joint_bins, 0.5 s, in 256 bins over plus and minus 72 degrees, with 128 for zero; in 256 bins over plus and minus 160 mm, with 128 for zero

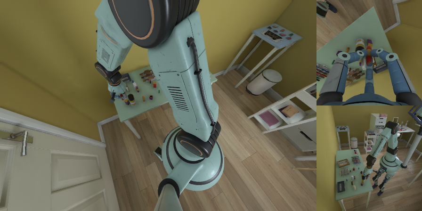R joints -10 18 117 -2 31 1, 437 77 187, 12 2 -99, 98 17 12, 9, tips 0 -13 145, 10 6 146, -11 7 146. Torso joints 292. Base. Camera 17 165 744, 34 -33 -88, -70 -72 0

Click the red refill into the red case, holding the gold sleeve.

155 116 149 135 103 94 62 128 128 128 128 128 128 128 128 128 128 128 128 128
